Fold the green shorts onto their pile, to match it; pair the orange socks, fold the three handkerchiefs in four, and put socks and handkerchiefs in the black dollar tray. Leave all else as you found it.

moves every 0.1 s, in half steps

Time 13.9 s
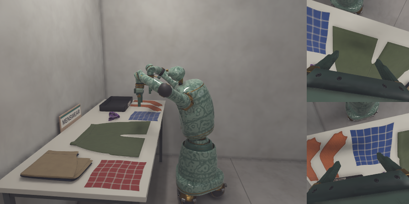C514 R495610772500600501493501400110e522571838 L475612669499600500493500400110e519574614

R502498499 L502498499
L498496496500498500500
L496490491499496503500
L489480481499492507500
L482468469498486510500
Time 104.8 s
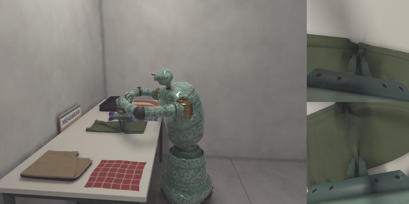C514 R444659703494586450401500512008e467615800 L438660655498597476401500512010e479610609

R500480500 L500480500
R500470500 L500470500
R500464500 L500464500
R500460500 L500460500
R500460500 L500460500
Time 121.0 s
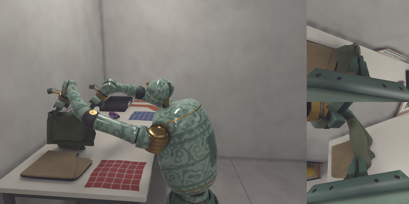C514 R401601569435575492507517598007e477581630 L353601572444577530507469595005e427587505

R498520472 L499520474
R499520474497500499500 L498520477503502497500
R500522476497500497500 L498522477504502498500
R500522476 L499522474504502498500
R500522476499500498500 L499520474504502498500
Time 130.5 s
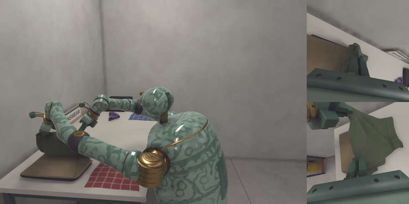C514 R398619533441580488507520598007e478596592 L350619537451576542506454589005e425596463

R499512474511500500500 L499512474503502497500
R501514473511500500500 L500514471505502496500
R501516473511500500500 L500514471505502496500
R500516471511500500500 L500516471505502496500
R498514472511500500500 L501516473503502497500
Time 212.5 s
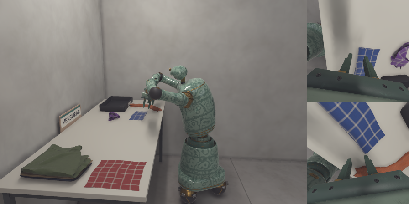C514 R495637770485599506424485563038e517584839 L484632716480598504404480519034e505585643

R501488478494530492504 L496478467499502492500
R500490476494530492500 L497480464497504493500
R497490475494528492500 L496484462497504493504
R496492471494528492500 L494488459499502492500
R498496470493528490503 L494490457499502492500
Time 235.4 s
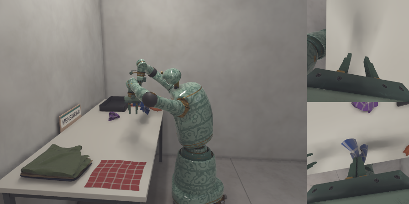C514 R474595701491600501509500600002e499564769 L463622639500600500400500509038e495580579

B491534507
B493527505
B495519504
B497510502
hold
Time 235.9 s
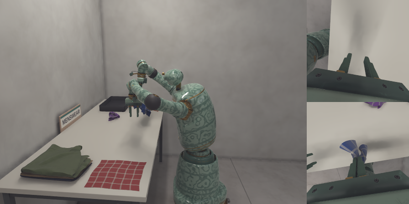C514 R476595688491600501507499600002e499564755 L466623626500600500400500508038e499580565

hold
hold
hold
hold
hold
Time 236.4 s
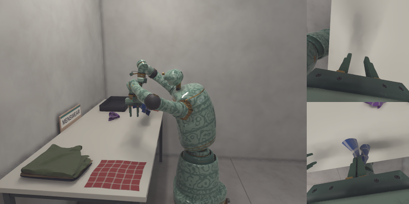C514 R476595689491600501507500600002e499564755 L466622627500600500400500508038e499580565

hold
hold
hold
hold
hold
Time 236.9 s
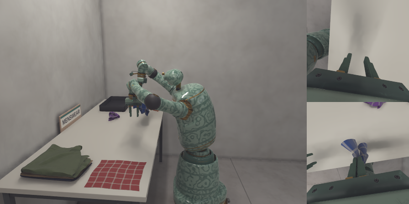C514 R476595689491600501507500600002e499564755 L466622627500600500400500508038e499580565

hold
hold
hold
hold
hold
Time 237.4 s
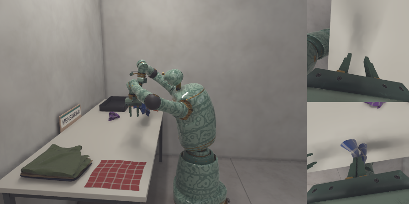C514 R476595689491600501507500600002e499564755 L466622627500600500400500508038e499580565

hold
hold
hold
hold
hold
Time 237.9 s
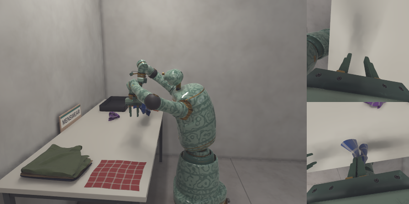C514 R476595689491600501507500600002e499564755 L466622627500600500400500508038e499580565

hold
hold
hold
hold
hold
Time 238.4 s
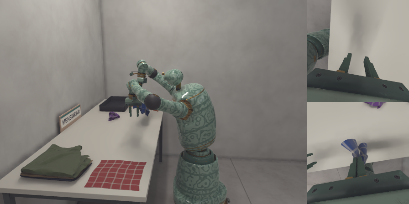C514 R476595689491600501507500600002e499564755 L466622627500600500400500508038e499580565

hold
hold
hold
hold
hold
hold
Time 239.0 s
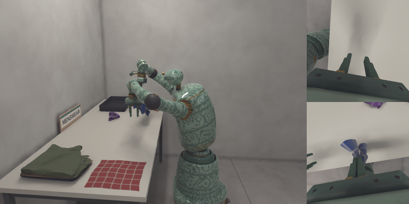C514 R476595689491600501507500600002e499564755 L466622627500600500400500508038e499580565

hold
hold
R502502499
R502506499
R502512499
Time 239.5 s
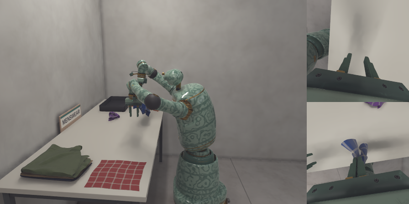C514 R476596689491600501507500600002e499564755 L466622627500600500400500508038e499580565

R502520499499500503500
R504528498
R504532498500500504500
R502536499500500504500
R502540499500500504500
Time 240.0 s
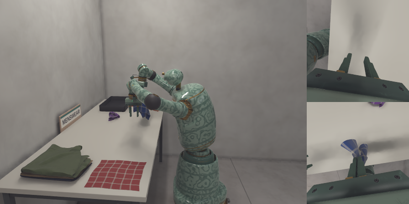C514 R476603689488599501507500600002e497569757 L466622627500600500400500508038e499580565

R500540500
R498536501500500504500
R492532501
R484530503
R474528505501500502500
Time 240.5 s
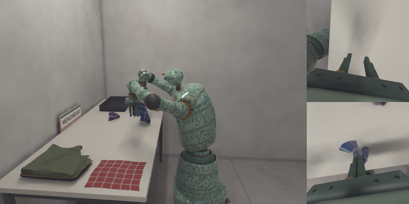C514 R474613689485599501507500600002e494575759 L466622627500600500400500508038e499580565

R468528508
R465526509
R460524509499500503500
R456526509
R456524509500500504500
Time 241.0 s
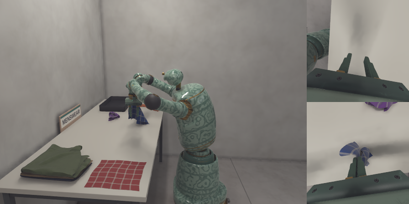C514 R464620691484599501507500600002e492580759 L466622627500600500400500508038e499580565

R458524510
R462524508
R464526508501500502500
R466526507502500504500
R466524507500500504500
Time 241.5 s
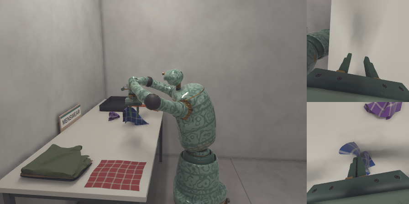C514 R453627693482598501507500600002e490584759 L466623627500600500400500508038e499580565

R466524507500500504500
R466526507500500504500
R466526507
R466524507500500504500
R466524507
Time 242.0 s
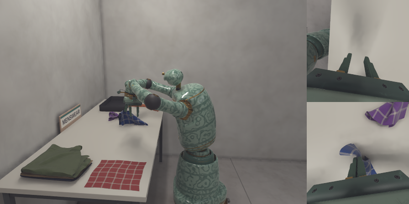C514 R443634695479598501507500600002e488588758 L466622627500600500400500508038e499580565

R466522507500500504500
R466522507
R468522506502500504500
R471518504
R477514504
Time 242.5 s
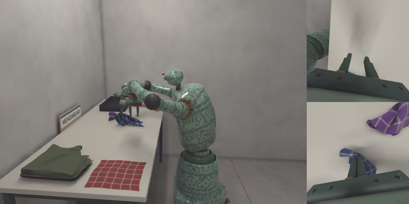C514 R434640696477597502508500600002e487592756 L466623627500600500400500508038e499580565

R484510503499498503500
R490506502
R495504502499500503500
hold
R500498500
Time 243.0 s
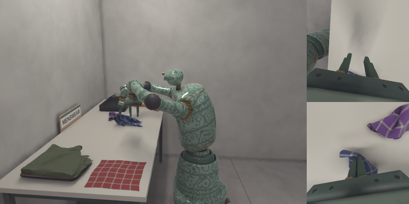C514 R431643697476597501507500600002e486594756 L466622627500600500400500508038e499580565

hold
hold
R500500500
R498502501
R496506500
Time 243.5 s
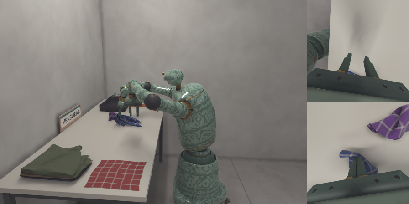C514 R431643697476597501507500600002e486594756 L466622627500600500400500508038e499580565

R492512501
R488518503501500502500
R484522503
R482522504501500502500
R482524504
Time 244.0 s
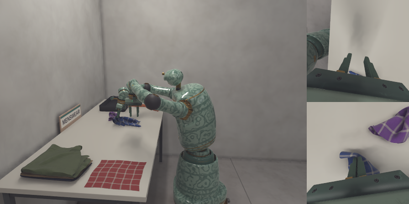C514 R427648697475597502507500600002e485597754 L466623627500600500400500508038e499580565

R482526504500500504500
R482524504
R482524504501500502500
R484522503
R486520502501500502500
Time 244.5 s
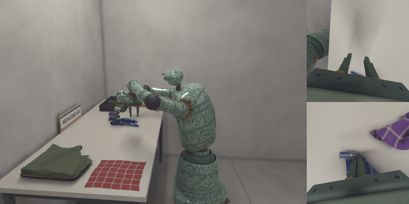C514 R422655698473596502507500600002e484602752 L466623627500600500400500508038e499580565

R490514502
R495508502
R498502501
hold
R500498500
hold
R502498499500500500526
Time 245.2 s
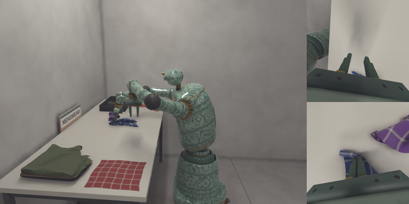C514 R420657699473596502507500600002e484603752 L466622627500600500400500508038e499580565

R502498499
hold
hold
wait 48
R502490499
R502480499500498500503
